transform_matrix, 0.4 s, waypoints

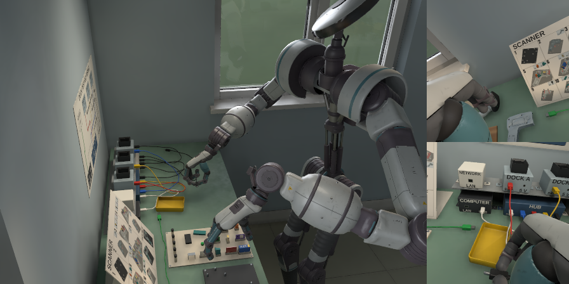R 424 -352 816, 15 39 -91, 85 -52 -9, 0, tips 24 44 133, 27 71 135, 9 56 78. L 604 273 1052, 0 0 -100, -100 0 0, 119, tips 21 14 152, 30 -130 154, 6 -130 154. Base. Camera 1069 1058 1911, -40 -78 -49, -89 46 1
right matrix: 0.509 0.848 0.147 0.424 0.758 -0.523 0.390 -0.352 0.407 -0.087 -0.909 0.816; gripper: 0.000; thumb: 0.024 0.044 0.133; index: 0.027 0.071 0.135; middle: 0.009 0.056 0.078
left matrix: 0.000 -1.000 0.000 0.604 -1.000 0.000 -0.001 0.273 0.001 0.000 -1.000 1.052; gripper: 0.119; thumb: 0.021 0.014 0.152; index: 0.030 -0.130 0.154; middle: 0.006 -0.130 0.154
base: 0.000 0.000 0.000

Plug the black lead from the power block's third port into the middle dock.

right matrix: 0.791 0.569 0.227 0.464 0.484 -0.807 0.338 -0.432 0.375 -0.158 -0.913 0.838; thumb: 0.026 0.060 0.125; index: 0.030 0.054 0.125
left matrix: 0.000 -1.000 0.000 0.604 -1.000 0.000 0.000 0.273 0.000 0.000 -1.000 1.051; thumb: 0.021 0.013 0.152
base: 0.001 0.000 0.001
